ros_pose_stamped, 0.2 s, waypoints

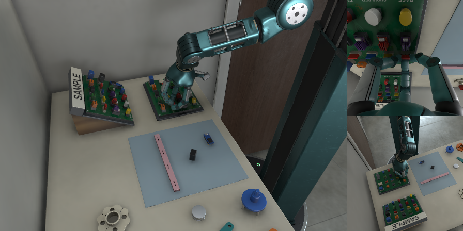R 365 -5 802, 30 11 -95, 13 98 16, 6, tips 0 -15 151, 15 8 151, 2 -1 144. Base. Camera 309 686 1370, 5 -74 -67, -100 -6 0
pose: {position: {x: 0.3653, y: -0.0048, z: 0.8018}, orientation: {x: 0.074, y: 0.984, z: 0.068, w: 0.150}}
gripper: {position: 0.0062}
thumb: {thumb_x: 0.0000, thumb_y: -0.0149, thumb_z: 0.1509}
index: {index_x: 0.0147, index_y: 0.0085, index_z: 0.1510}
middle: {middle_x: 0.0021, middle_y: -0.0012, middle_z: 0.1439}
base: {forward: 0.0000, left: 0.0000, turn_left: 0.000}

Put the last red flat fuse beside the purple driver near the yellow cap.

pose: {position: {x: 0.3626, y: -0.0057, z: 0.7958}, orientation: {x: 0.075, y: 0.984, z: 0.067, w: 0.147}}
gripper: {position: 0.0116}
thumb: {thumb_x: 0.0000, thumb_y: 0.0091, thumb_z: 0.1369}
index: {index_x: -0.0163, index_y: -0.0095, index_z: 0.1290}
middle: {middle_x: 0.0141, middle_y: -0.0082, middle_z: 0.1319}
base: {forward: 0.0001, left: 0.0000, turn_left: 0.000}
